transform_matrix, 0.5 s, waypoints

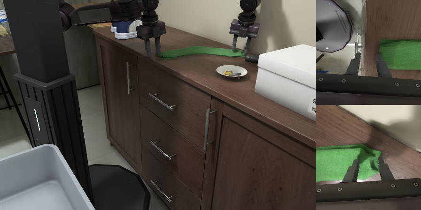R 593 -387 886, 17 13 -98, 21 -97 -9, 41. L 339 -107 889, 10 -4 -99, 91 -39 11, 34. Base. Camera -581 -764 1256, 72 50 -48, 57 -82 0
right matrix: 0.963 0.213 0.166 0.593 0.193 -0.973 0.128 -0.387 0.189 -0.091 -0.978 0.886; gripper: 0.041
left matrix: 0.392 0.914 0.105 0.339 0.920 -0.389 -0.042 -0.107 0.002 0.113 -0.994 0.889; gripper: 0.034
base: 0.000 0.000 0.000

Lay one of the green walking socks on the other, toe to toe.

right matrix: 0.963 0.213 0.167 0.593 0.193 -0.973 0.126 -0.387 0.190 -0.089 -0.978 0.887
left matrix: 0.383 0.890 0.248 0.351 0.924 -0.370 -0.100 -0.038 0.003 0.267 -0.964 0.933; gripper: 0.040
base: 0.000 0.001 0.000
